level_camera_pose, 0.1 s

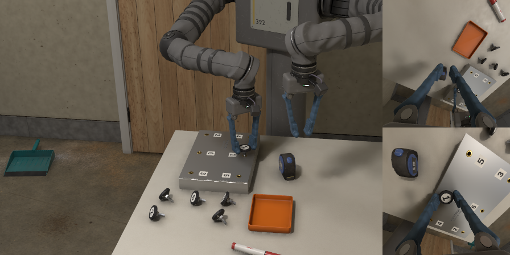R 118 904 1641, 0 100 -2, -91 -1 -43, 38. L 258 771 1472, 0 100 0, -99 0 -16, 18. Camera 1776, -2 45 89, 100 5 0
R529726660500600498409499457038 L565693618500600500401500484018

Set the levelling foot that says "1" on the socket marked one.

R530726660500600498420499440049
